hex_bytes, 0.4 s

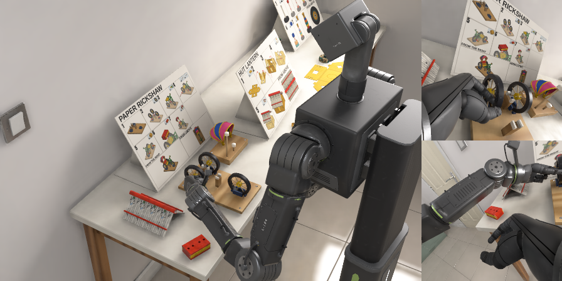R 152 1131 1040, -23 43 -87, -94 15 32, 10, tips 13 24 104, 13 55 105, 5 37 62, -8 34 55, -18 33 50. L -28 1133 1283, 51 43 75, 86 -14 -50, 0, tips 13 -30 104, 13 -49 105, 5 -38 55, -8 -36 49, -18 -34 45. Base. Camera 1984, 0 60 80, 100 0 0

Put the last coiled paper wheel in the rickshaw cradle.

800800800800800800E0A8008008008008008008008008008008008008008008007B97F4824800800800FFF800800800800800800800800800800800800800800800800800800
